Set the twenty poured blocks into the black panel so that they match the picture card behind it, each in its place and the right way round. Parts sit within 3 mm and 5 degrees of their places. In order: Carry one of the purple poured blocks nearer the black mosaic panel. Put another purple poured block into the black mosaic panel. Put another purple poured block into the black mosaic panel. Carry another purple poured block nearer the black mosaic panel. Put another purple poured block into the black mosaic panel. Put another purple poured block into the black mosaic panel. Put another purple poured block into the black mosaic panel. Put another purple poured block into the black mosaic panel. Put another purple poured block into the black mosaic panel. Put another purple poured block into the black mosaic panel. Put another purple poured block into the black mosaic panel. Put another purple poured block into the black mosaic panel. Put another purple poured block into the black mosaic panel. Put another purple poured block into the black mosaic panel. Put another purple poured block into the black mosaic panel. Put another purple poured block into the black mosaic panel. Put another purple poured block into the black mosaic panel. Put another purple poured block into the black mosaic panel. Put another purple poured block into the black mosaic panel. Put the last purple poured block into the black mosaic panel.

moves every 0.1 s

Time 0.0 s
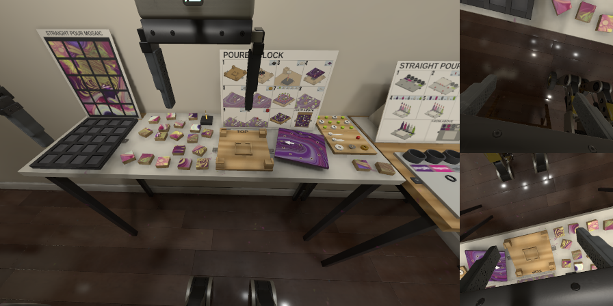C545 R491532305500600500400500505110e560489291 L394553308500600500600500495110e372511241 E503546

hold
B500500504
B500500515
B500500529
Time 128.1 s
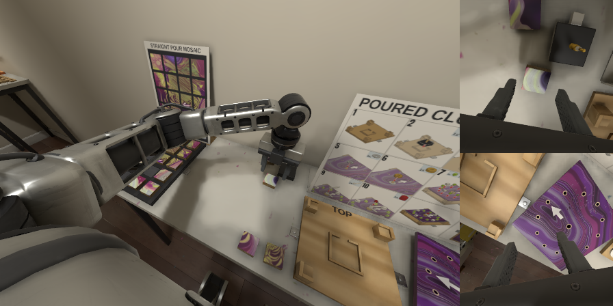C543 R599580253500600500595500532058e620533185 L534599327500600500587500451058e462554326 E525544

L499524500e497508498
L499525500500501500500e498508498
L500518500e499506498
L500509500
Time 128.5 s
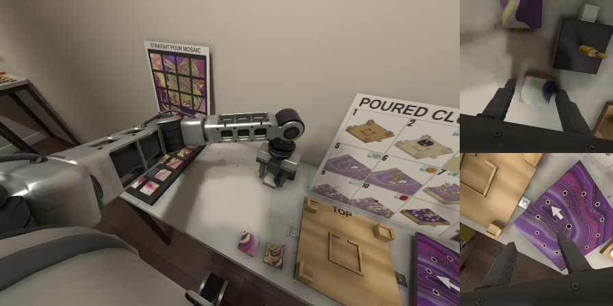C543 R599580253500600500595500532058e620533185 L533608327500600500586500449058e461557325 E525544

L500503500500500500460
L500501500500500500460
L500500500500500500460
L500500500500500500490
L500498500500500500490
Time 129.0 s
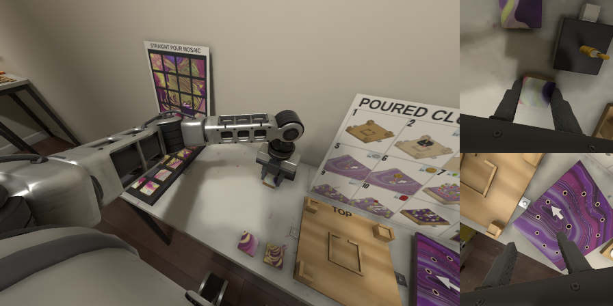C543 R599580253500600500595500532058e620533185 L533609327500600500586500449041e461558325 E525544

L500487500500500500490
L497475500500501500500
L480472500500506500500
L460477501500512500500
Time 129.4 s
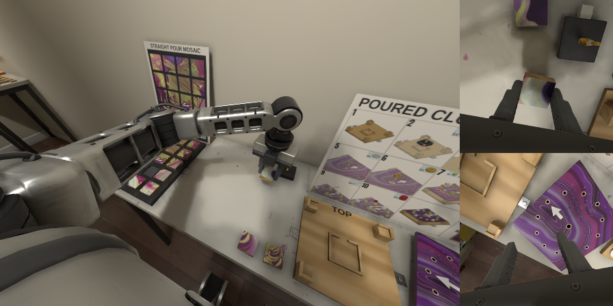C543 R599580253500600500595500532058e620533185 L527599327500600500583500444041e458554327 E525544

L445487502500516500500
L438496502500519500500
L436500501499521501500
L436500501499523501500
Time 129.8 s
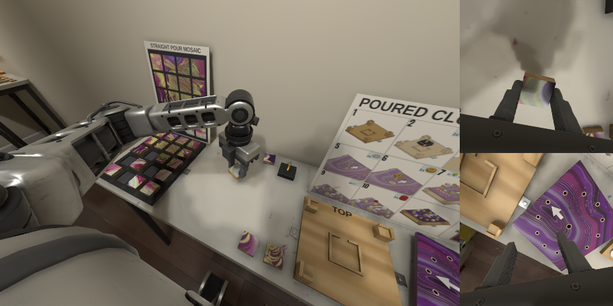C543 R599580253500600500595500532058e620533185 L502597328501600500563500423041e433552326 E525544

L435501501500524501500
L435501502500525501500
L436500502500526501500
L436500501500526500500
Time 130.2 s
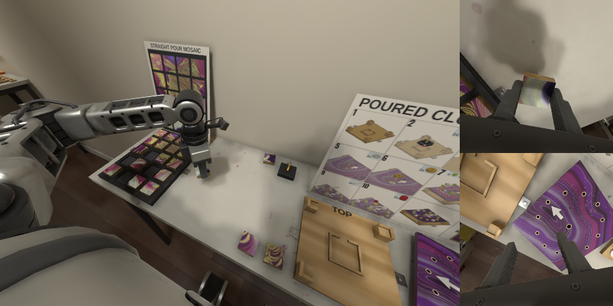C543 R599580253500600500595500532058e620533185 L474597329500600500530500405041e406547315 E525544

L436500501499526500500
L436501501500526501500
L436501502500525501500
L436500502500524500500
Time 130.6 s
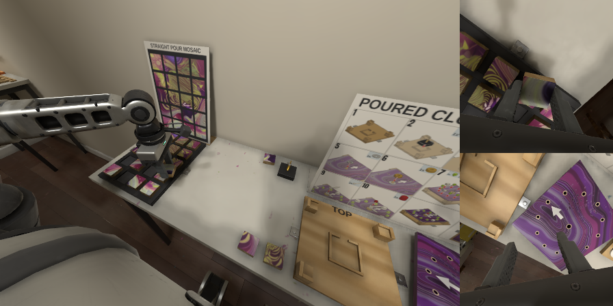C543 R599580253500600500595500532058e620533185 L446597330500600500493500400041e386535295 E525544

L436499502500523500500e476473452
L437500501500522501500
L439501501500519500500
L444504501500516500500
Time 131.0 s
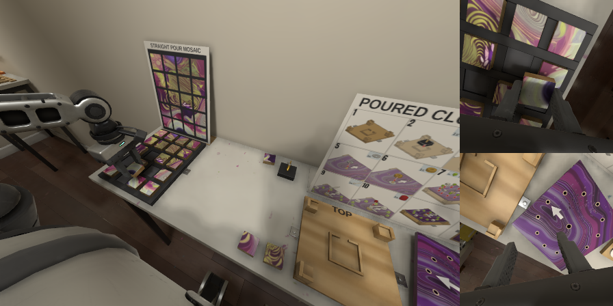C543 R599580253500600500595500532058e620533185 L422597330501600500467500406041e378524276 E525544

L461510501500511501500
L479515501500507501500
L491510501
L497503500
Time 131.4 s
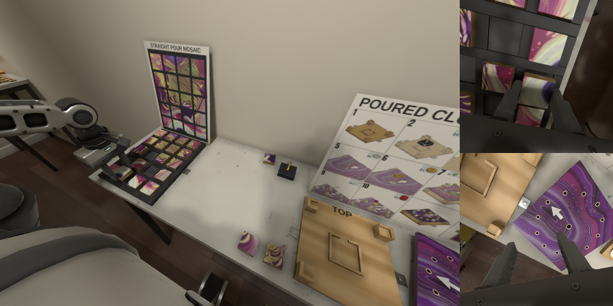C543 R599580253500600500595500532058e620533185 L411602331500600500456500410041e377522272 E525544

hold
hold
L501504500
L501507500
L500508500
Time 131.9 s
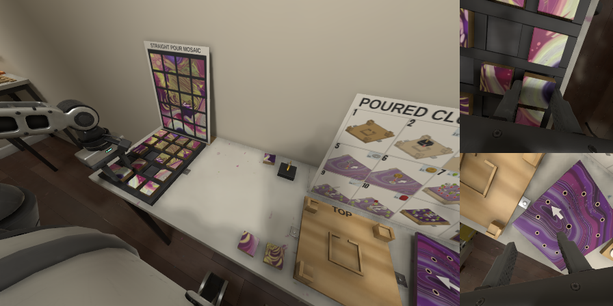C543 R599580253500600500595500532058e620533185 L411603331500600500456500410041e377522272 E525544

L500506500
L500506500
L500506500
hold
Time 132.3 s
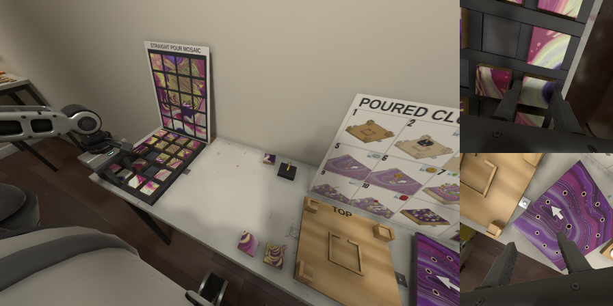C543 R599580253500600500595500532058e620533185 L411606331500600500456500410041e377522273 E525544

hold
L500501500500500500510
L500501500500500500508
hold
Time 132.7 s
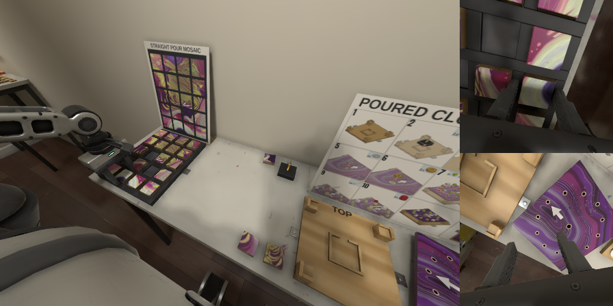C543 R599580253500600500595500532058e620533185 L411606331500600500456500410049e377522273 E525544

hold
L500497500
L500486500
L504476500500499500500
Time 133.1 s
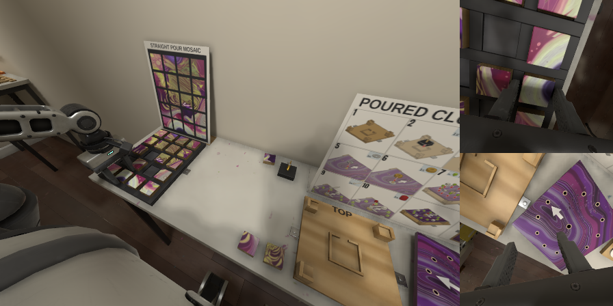C543 R599580253500600500595500532058e620533185 L411604331500600500456500410049e377522272 E525544

L526480499500493500500
L549491497500486500500
L562498494500480500500
L564499490500477500503
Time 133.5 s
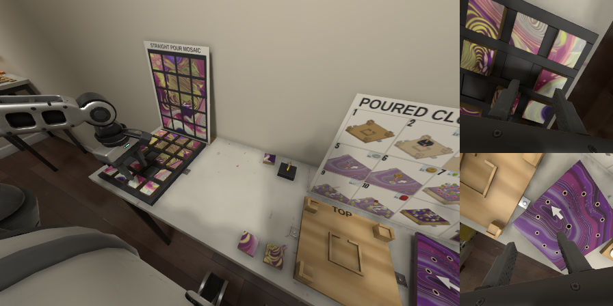C543 R599580253500600500595500532058e620533185 L428598329500600500473500404049e379525279 E525544

L564499485500475500500
L563500482500473500500
L562500479500471500500
L561500476500470499500e534527546
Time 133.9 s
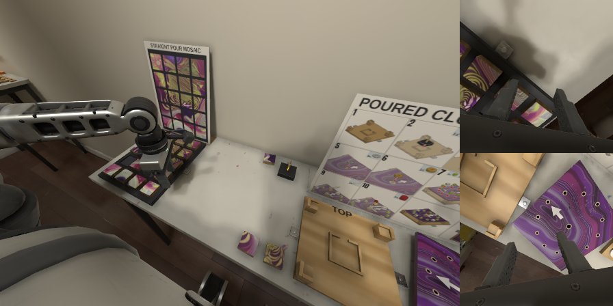C543 R599580253500600500595500532058e620533185 L456598321499600500512500401052e388537298 E525544

L559499473500470499500
L557499470500470500500
L556500466500470500500
L554500463500471499500
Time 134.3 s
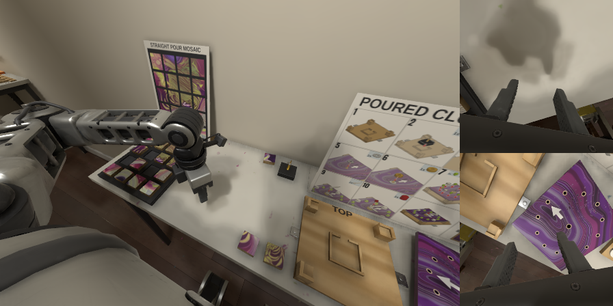C543 R599580253500600500595500532058e620532185 L480598308499600501553501415052e410549317 E525544

L552500460499472499500
L550500457499474499500e573512522
L546499456500477499500e573496518
L540499458500481499500e568494510
